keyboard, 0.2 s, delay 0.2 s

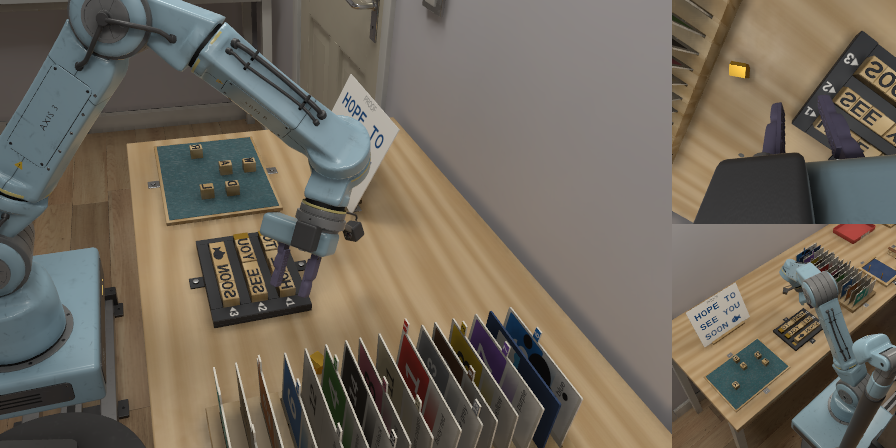R -21 570 649, -23 87 -43, -89 0 46, 34. Camera 632, 3 58 82, 100 -5 0

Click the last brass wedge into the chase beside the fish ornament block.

> d15 f10 s28 e7
